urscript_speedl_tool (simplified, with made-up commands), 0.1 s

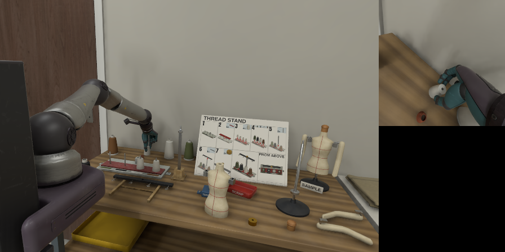R -219 468 1316, 0 100 0, 11 0 99, 31, tips 15 23 125, 24 69 125, 6 69 125, -10 40 66, -21 39 59. Base. Camera 507, 1 24 97, 100 -5 0

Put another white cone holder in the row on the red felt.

speedl(in_tool([0.000, 0.000, 0.000, 0.00, 0.00, 0.00]), a=5)
rq_move(193)
set_thumb([-0.003, 0.016, 0.000])
set_index([0.000, -0.014, 0.000])
set_middle([-0.001, -0.021, 0.000])
set_ring([0.000, 0.000, 0.000])
set_little([0.000, 0.000, 0.000])
set_base([0.000, 0.000, 0.00])
